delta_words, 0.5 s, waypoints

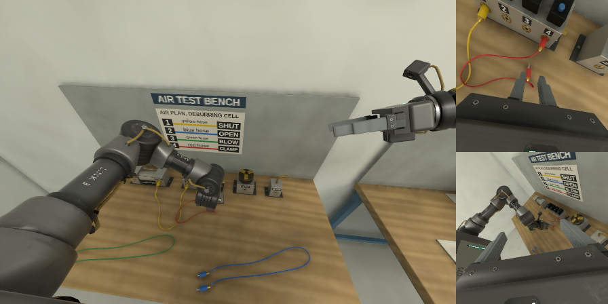R 247 189 296, -85 44 30, 49 41 77, 110. L -77 649 392, -4 89 46, 99 -1 11, 25. Base. Camera 736, 0 66 75, 100 0 0

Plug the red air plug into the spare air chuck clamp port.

R down 1 away 1 L right 1 down 8 near 23 ccw 5 tipleft 1 B500500500
